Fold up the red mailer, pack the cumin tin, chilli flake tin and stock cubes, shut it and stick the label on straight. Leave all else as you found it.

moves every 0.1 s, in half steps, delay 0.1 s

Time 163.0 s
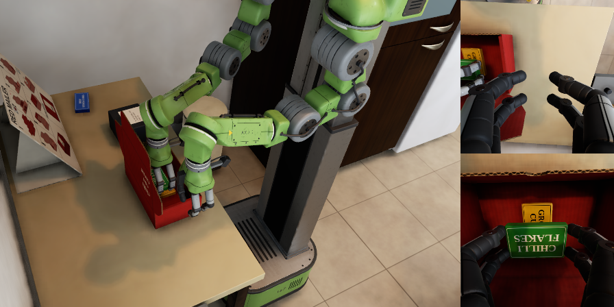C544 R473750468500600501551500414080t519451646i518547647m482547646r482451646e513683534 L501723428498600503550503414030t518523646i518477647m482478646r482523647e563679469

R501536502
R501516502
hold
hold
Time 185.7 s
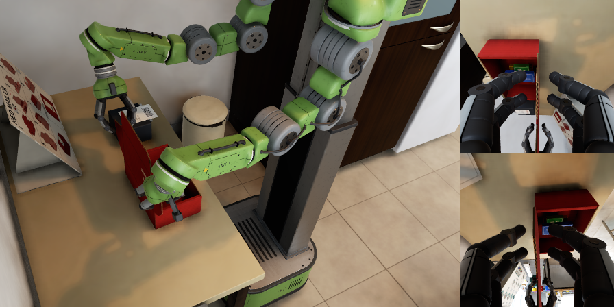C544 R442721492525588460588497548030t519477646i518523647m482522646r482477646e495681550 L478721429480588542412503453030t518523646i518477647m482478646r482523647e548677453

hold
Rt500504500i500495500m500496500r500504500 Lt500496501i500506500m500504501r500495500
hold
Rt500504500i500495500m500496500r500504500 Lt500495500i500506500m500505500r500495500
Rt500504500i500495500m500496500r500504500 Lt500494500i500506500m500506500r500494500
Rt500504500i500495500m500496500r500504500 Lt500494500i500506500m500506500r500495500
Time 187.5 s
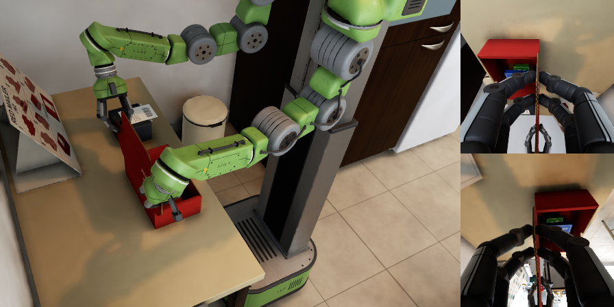C544 R442720492525588460588497548000t519489646i518505647m482507646r482490647e495681550 L478721429480588542412503453000t518507646i518493647m482493646r482507646e548677453

hold
hold
hold
Ri500485492m500487493
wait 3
R506498504500512500500 L504496504500490500500
R512498505501532502500 L511496508500472500500
R520498508501544502500 L516498514500458500500
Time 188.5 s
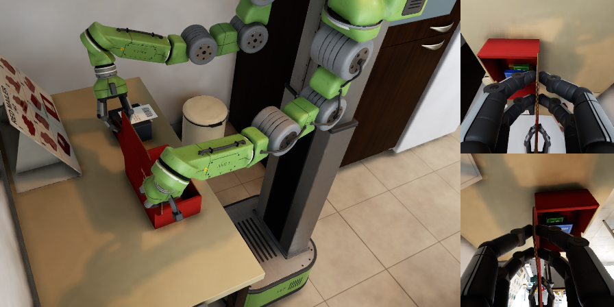C544 R442721492523588459589497545000t519490646i518504646m482506646r482492646e496681551 L478721429479588542413503451000t518507646i518493647m482493646r482507646e549677453

R524496508500548500500 L519496515498452501500
R525496505500550500500 L517496516498452501500
R521500503499550503500 L512498516500454500500
R520502499499550503500 L509500518501454502500i500515492r500486493
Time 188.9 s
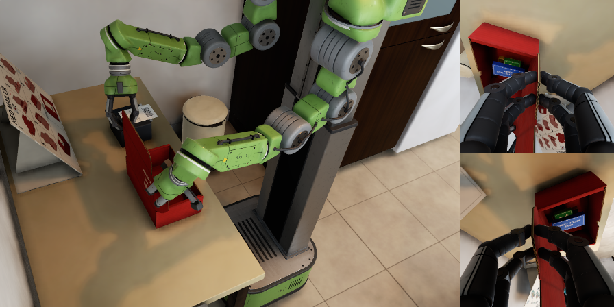C544 R446720493507589455599498512000t519490646i518503646m482507646r482493646e507686555 L481720431467589531434502425000t518508647i518494646m482493646r482507646e558683461

R521502498498548501500 L509502518499454503500
R523500497496548502500 L510500520499454503500
R525500496497550504500 L509498522499454503500
R524500495497550504500 L509500522500454504500
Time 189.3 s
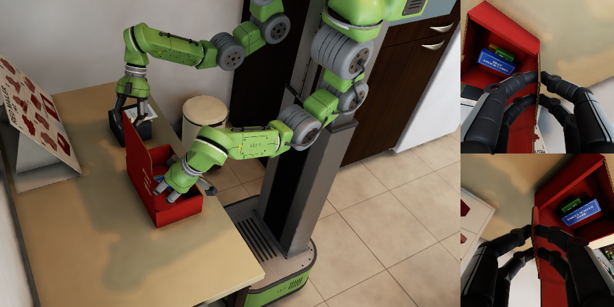C544 R449720493489588454597500476000t519489646i518503645m482506645r482493646e519690560 L483720434457589517463500407000t518508647i518494646m482493646r482507646e567687470

R523500493497548504500 L507500523500452504500
R522502491495548503500 L504500522500452504500
R522504491493550504500 L502502521498454505500
R522504491494548505500 L503502523498454505500
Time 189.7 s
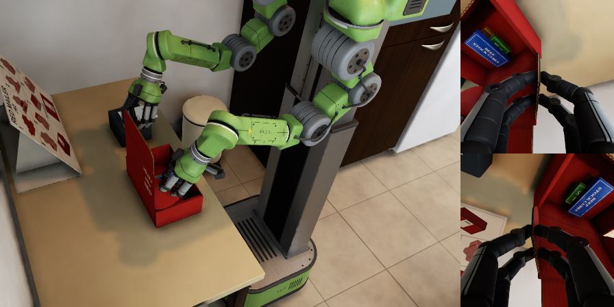C544 R453720492471587460582501443000t519490646i518503645m482506645r482492646e527693563 L484720438452588501497499400000t518508647i518494646m482493646r482507646e575690478

R524504490492548506500i500486493r500514493 L503502523499454507500
R525506492489548510500 L503502523500454509500
R525508492487546511500 L504504525499456512500
R521508492491536509500 L504504525497456513500
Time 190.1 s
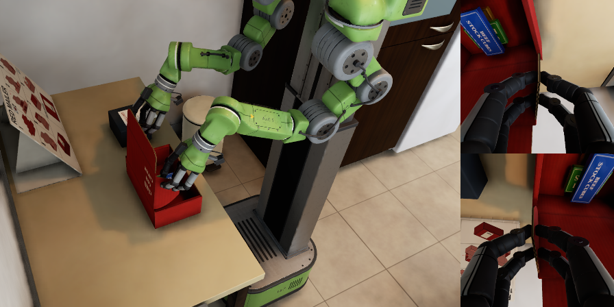C544 R457721491454583469556500417000t519490646i518503645m482506645r482492646e533694566 L485721441451585483531499405000t518508647i518494646m482493646r482507646e582691483

R511504495496518504500 L505506524497456513500
R511510504494506510500 L510512524493464521500
R522520513484500526500 L521524523485482532500
R532530520478500538500 L531530522478496538500
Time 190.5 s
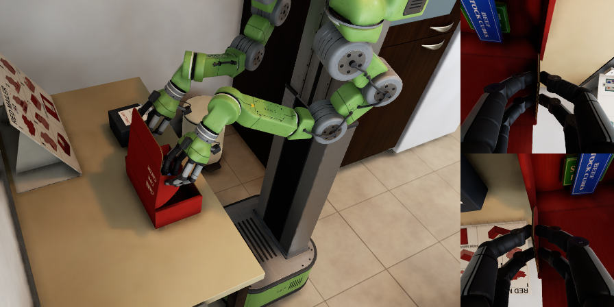C544 R459723490444578473541498409000t519490646i518503646m482506645r482492646e535695569 L486723445449579465559501419000t518508647i518494646m482493646r482507646e590693485

R536534522476500541500 L538532522476500541500
R532538520476498541500 L534536519474500542500
R529540517477498543500 L528540515474502542500t501488494i500515493m500515493
R522544513477500543500 L522544513474502542500
